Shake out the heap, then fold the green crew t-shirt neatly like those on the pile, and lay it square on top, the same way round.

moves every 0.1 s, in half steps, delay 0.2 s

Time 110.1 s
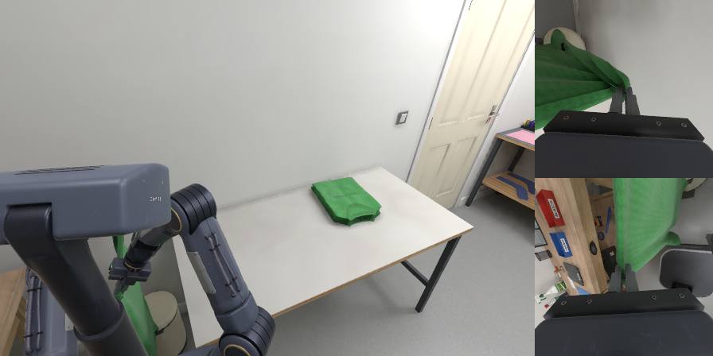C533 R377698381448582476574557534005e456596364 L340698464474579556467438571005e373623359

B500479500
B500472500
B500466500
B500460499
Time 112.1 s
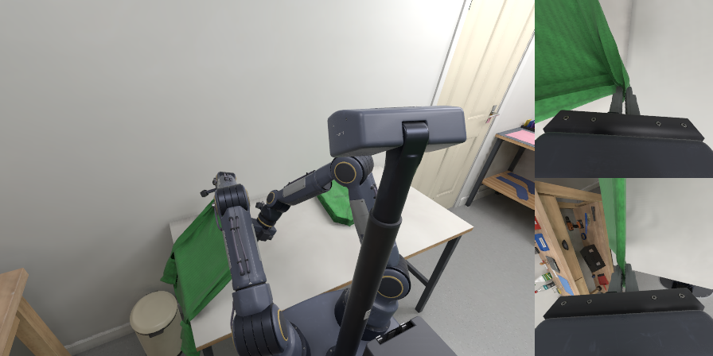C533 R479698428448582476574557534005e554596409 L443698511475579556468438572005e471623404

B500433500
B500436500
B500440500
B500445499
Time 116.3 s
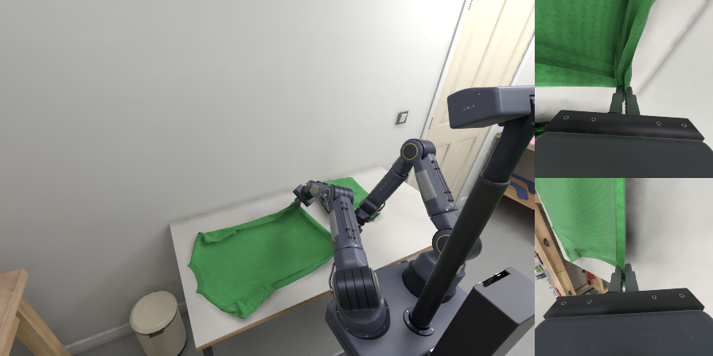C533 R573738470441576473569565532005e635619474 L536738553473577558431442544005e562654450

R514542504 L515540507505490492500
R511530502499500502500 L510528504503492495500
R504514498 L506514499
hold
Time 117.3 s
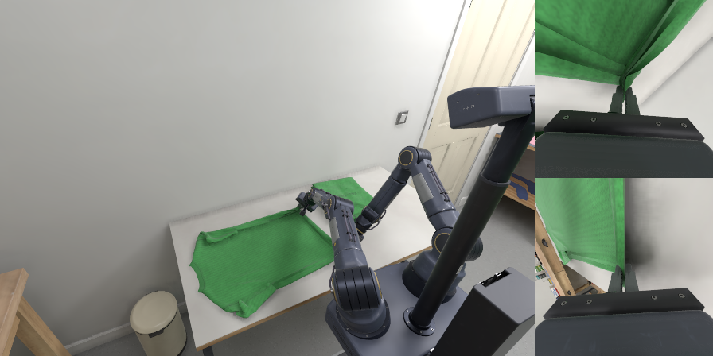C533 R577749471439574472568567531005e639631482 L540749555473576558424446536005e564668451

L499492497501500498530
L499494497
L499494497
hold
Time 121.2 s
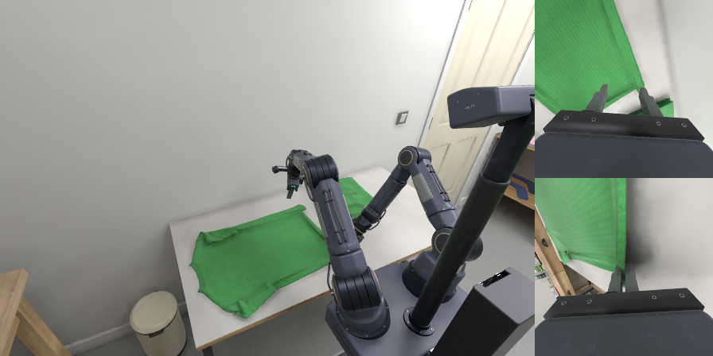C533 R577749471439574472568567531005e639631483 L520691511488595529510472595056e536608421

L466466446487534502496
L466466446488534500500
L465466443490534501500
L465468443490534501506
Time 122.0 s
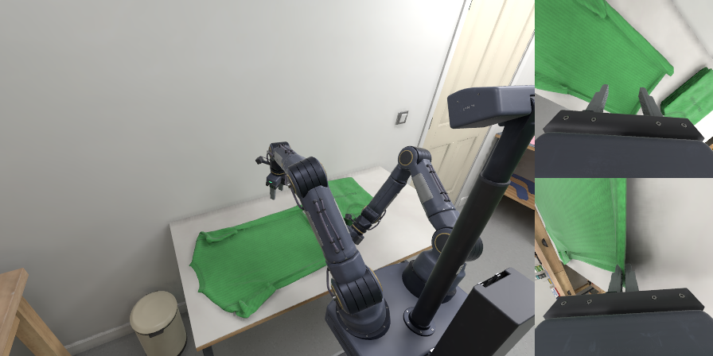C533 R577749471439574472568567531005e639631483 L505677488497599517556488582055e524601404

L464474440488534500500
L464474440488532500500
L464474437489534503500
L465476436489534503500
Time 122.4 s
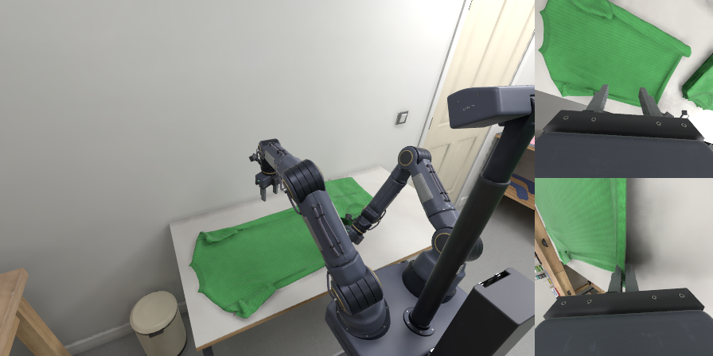C533 R577749471439574472568567531005e639631483 L497672476500600510574494567055e521599397

L464478437490532501500
L469482448490526501500
L478488463493520500500
L491494480
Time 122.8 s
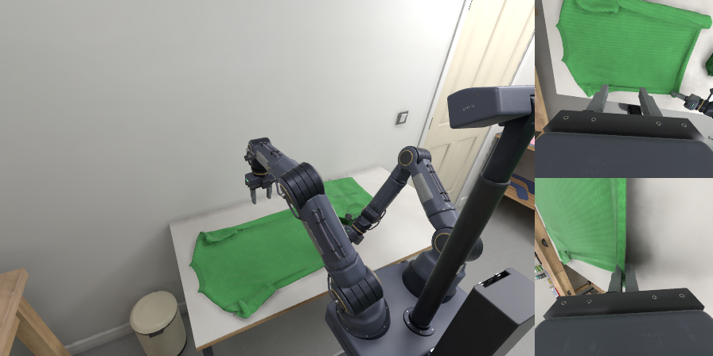C533 R577749471439574472568567531005e639631483 L489667463500600503588498548055e519598390

hold
L500498496499500502500
hold
hold
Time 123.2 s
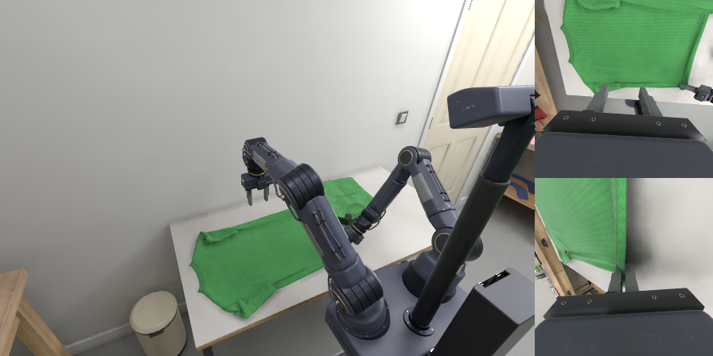C533 R577749471439574472568567531005e638631483 L487666460500600500591500542055e518597388

hold
hold
L503498499
L504498500
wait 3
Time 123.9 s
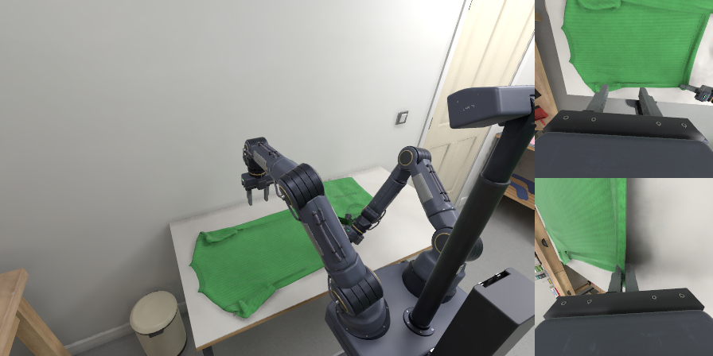C533 R577749471439574472568567531005e638631483 L487666460500600500591500542055e518597388

R501500498500500500509
hold
hold
hold
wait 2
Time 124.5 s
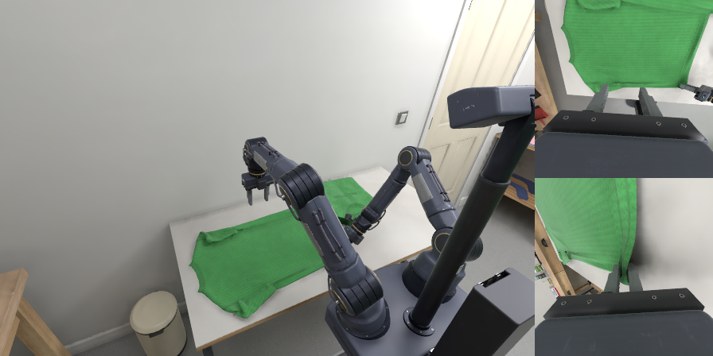C533 R577749471439574472568567531014e638631483 L487666460500600500591500542055e518597388

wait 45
R502496501502500497500
R503494502504500493504
R503496502507500488500
R505498503509500482510
R505498503511500479500
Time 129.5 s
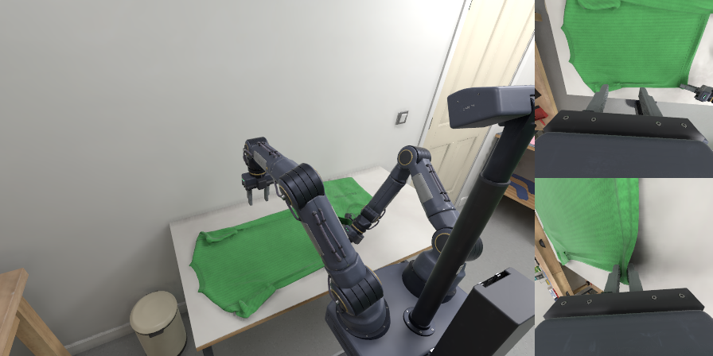C533 R577748471441576473569565532014e637630482 L487666460500600500591500542055e518597388

R505502503509500478515
R506504501509500478500
R506504501511500479504
R508504503511500479500
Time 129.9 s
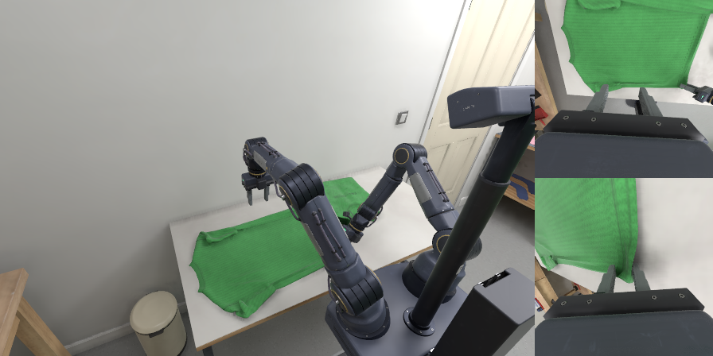C533 R578749472453585478577552536031e628624476 L487666460500600500591500542055e518597388

R508506503509500478503
R507504504509500478500
R506504506511500479500
R509504508511500479500
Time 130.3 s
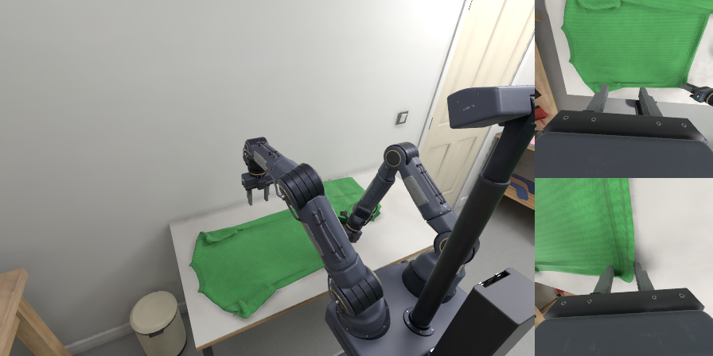C533 R579750473467593484585537539038e616620467 L487666460500600500591500542055e519597388

R514504511511500479500
R522502518509500482500
R528500522508500484505
R533500523506500487500
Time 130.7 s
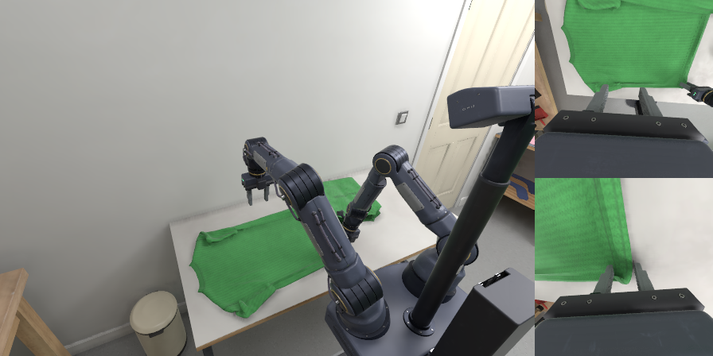C533 R581751475481598491589521541038e602619456 L487666460500600500591500542055e519597388

R534500521505500492500e488506493
R535500519
R536500518502500497505
R536498518500500496497
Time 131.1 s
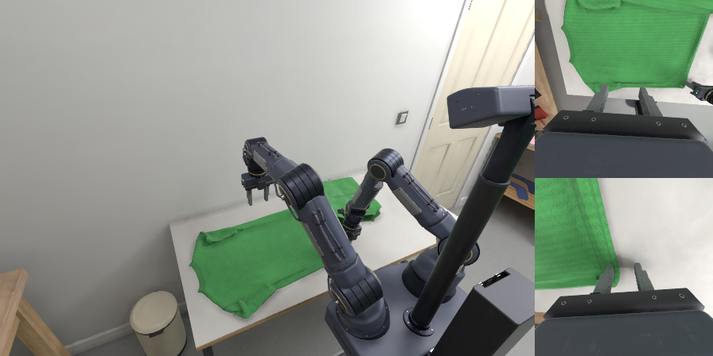C533 R587751480490599496590510541038e598620452 L487666460500600500591500542055e518597388

R534498517
R530490516502500497500
R526482511503500495500
R519472507504500493500
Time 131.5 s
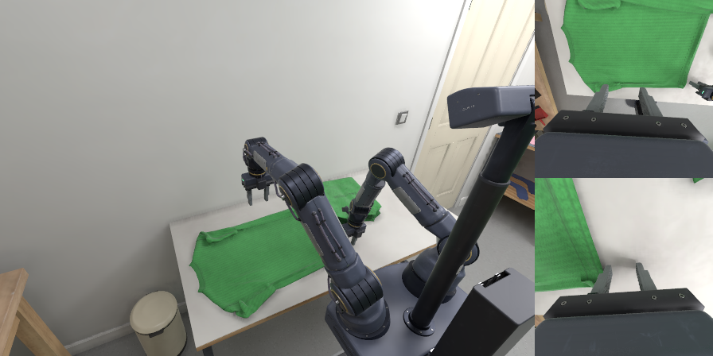C533 R594751484493600496591508541039e600620455 L487666460500600500591500542055e518597388

R514466504503500495500
R510464504502500497500
R508462503500500496500
R506464501500500496500
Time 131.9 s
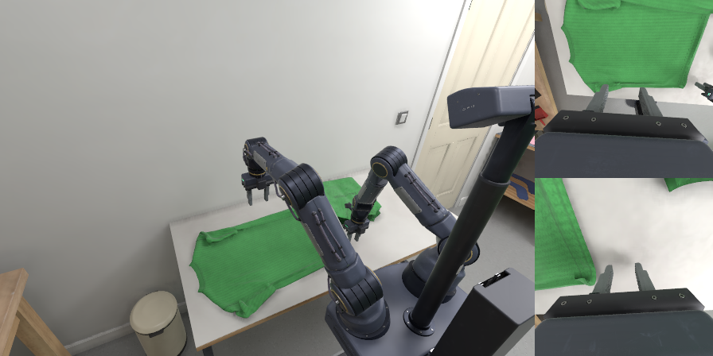C533 R598746486497600499591503542040e600617451 L487666460500600500591500542055e518597388

R504462500502500497500
R504462500e496484469
R502462501e496486472
R501464503e502486478
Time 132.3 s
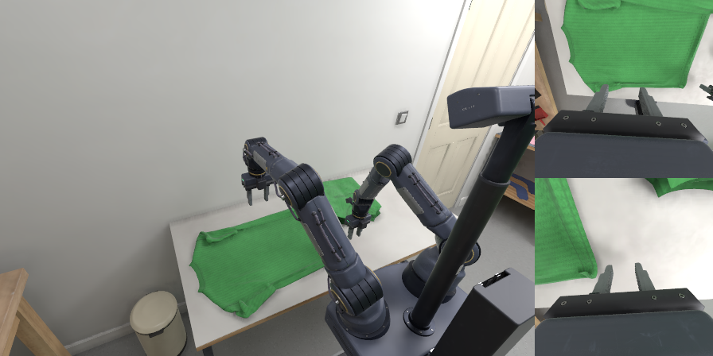C533 R599738486499600500591501542040e600613446 L487666460500600500591500542055e518597388

R500464504e506484483
R499462506
R499464506
R499468506
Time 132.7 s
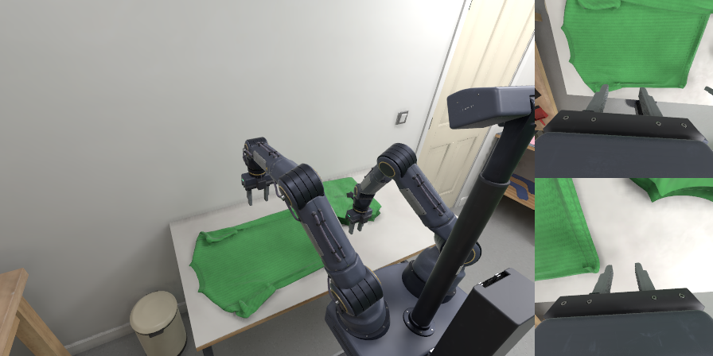C533 R598731487500600500591500542040e600609440 L487666460500600500591500542055e518598388

R500476504
R500486500
R500494500
hold
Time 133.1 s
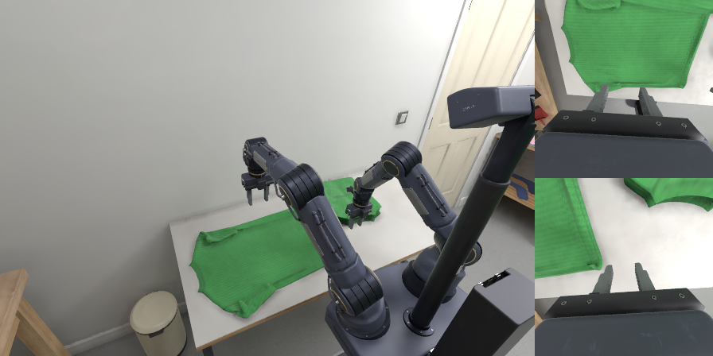C533 R598724489500600500591500542040e602606437 L487666460500600500591500542055e518597388

hold
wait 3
R504500498
hold
hold
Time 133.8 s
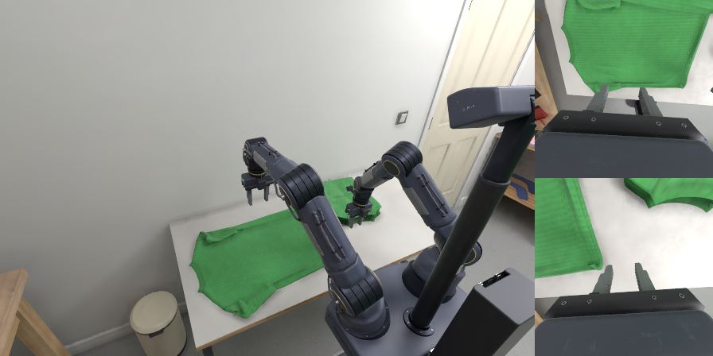C533 R598724489500600500591500542040e602606437 L487666460500600500591500542055e518597388

R494498499500492500503
R485500498500484500510
R472500496500474500500
R464502497500468500511
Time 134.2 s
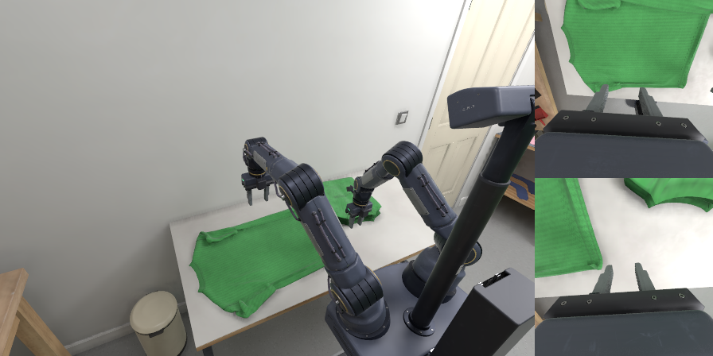C533 R597724489500600500590500543040e602606437 L487666460500600500591500542055e518597388

R459502498500464500500
R461504499500464500507
R461504502500464500500
R461506502500464500506
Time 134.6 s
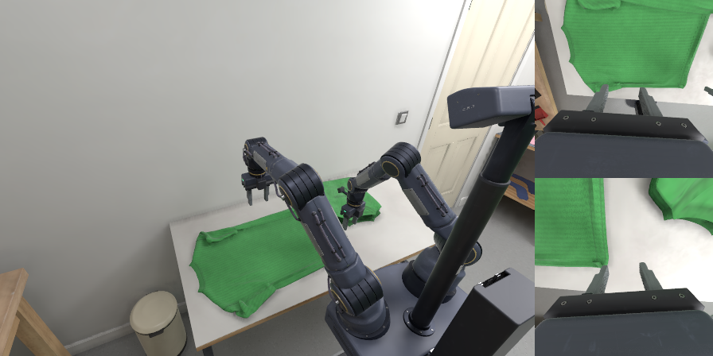C533 R590724488500600500579500562056e601607437 L487666460500600500591500542055e518597388

R462508505502464501500e487516506
R462510505502464501507e486518508
R462510505500464500500e488518511
R462508507499462502506e488518516
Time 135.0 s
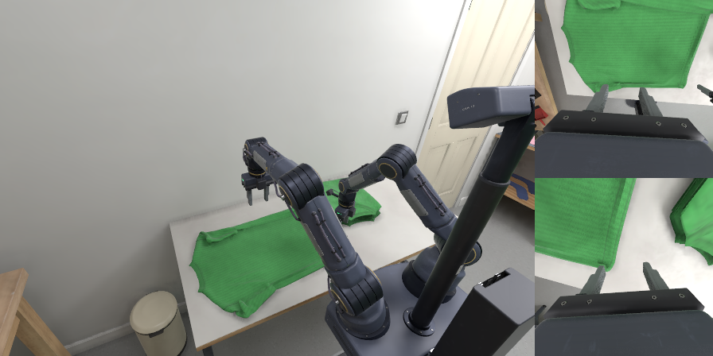C533 R581726489500600500560500580068e598609438 L487666460500600500591500542055e518598388

R463510510499464502500e488520516
R463512510500464500507e489522517
R463514510500464500500e488524519
R462514512502464501506
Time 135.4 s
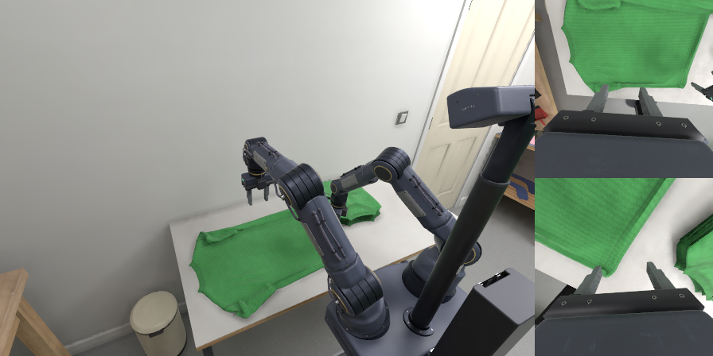C533 R573728491500600500537500593081e596613440 L487666460500600500591500542055e518597388

R464514513502464501500
R464514513500464500506
R464516516499464502500
R463518517499464502503
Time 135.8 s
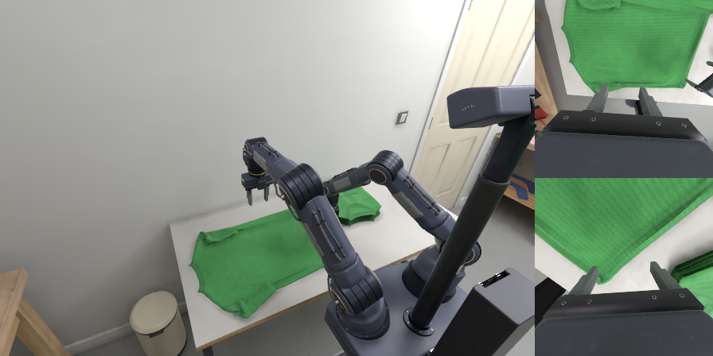C533 R565731493500600500511500599094e593618444 L487666460500600500591500542055e518597388

R461522521502464501500
R456528525502464501504
R454536528500464500500
R460542530500464500503
